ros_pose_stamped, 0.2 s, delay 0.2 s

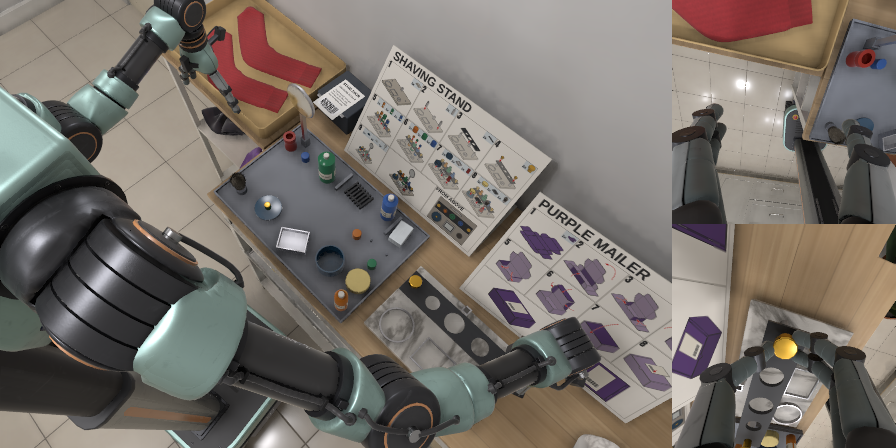R 390 -638 102, -1 0 -100, -98 -21 1, 17, tips 0 -18 145, 12 17 147, -12 15 146. L 491 230 189, 0 0 -100, 0 -100 0, 126, tips 0 75 145, 12 -74 147, -12 -74 147. Base. Camera 94 -440 1032, 33 25 -91, 61 -79 0
right_pose: {position: {x: 0.3901, y: -0.6384, z: 0.1023}, orientation: {x: 0.779, y: -0.627, z: -0.001, w: 0.004}}
right_gripper: {position: 0.0167}
right_thumb: {thumb_x: 0.0000, thumb_y: -0.0177, thumb_z: 0.1449}
right_index: {index_x: 0.0115, index_y: 0.0172, index_z: 0.1468}
right_middle: {middle_x: -0.0115, middle_y: 0.0152, middle_z: 0.1460}
left_pose: {position: {x: 0.4911, y: 0.2303, z: 0.1890}, orientation: {x: -1.000, y: 0.000, z: 0.001, w: 0.000}}
left_gripper: {position: 0.1261}
left_thumb: {thumb_x: 0.0000, thumb_y: 0.0751, thumb_z: 0.1455}
left_index: {index_x: 0.0115, index_y: -0.0741, index_z: 0.1465}
left_middle: {middle_x: -0.0115, middle_y: -0.0741, middle_z: 0.1465}
base: {forward: 0.0000, left: 0.0000, turn_left: 0.000}

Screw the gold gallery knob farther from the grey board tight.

right_pose: {position: {x: 0.3915, y: -0.6397, z: 0.1036}, orientation: {x: 0.587, y: -0.809, z: -0.001, w: 0.002}}
right_gripper: {position: 0.0043}
right_thumb: {thumb_x: 0.0000, thumb_y: -0.0188, thumb_z: 0.1450}
right_index: {index_x: 0.0115, index_y: 0.0182, index_z: 0.1468}
right_middle: {middle_x: -0.0115, middle_y: 0.0162, middle_z: 0.1460}
left_pose: {position: {x: 0.4911, y: 0.2303, z: 0.1889}, orientation: {x: -1.000, y: 0.000, z: 0.001, w: 0.000}}
